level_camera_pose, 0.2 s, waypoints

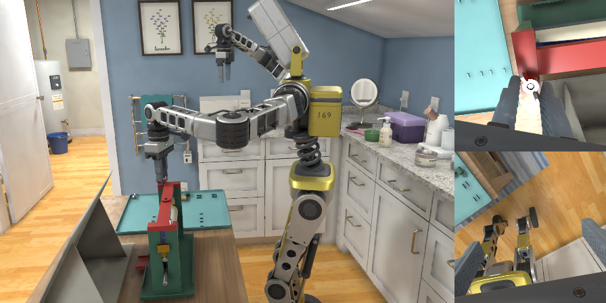R -15 153 1685, 0 100 0, 25 0 97, 110. L -218 401 1096, 0 100 -1, -27 -1 -96, 23. Base. Camera 635, -1 28 96, 100 2 0
R496538671500600500525500597110 L446600524500600499473499404023 B500500500

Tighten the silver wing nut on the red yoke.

L445600524500600499471499404019
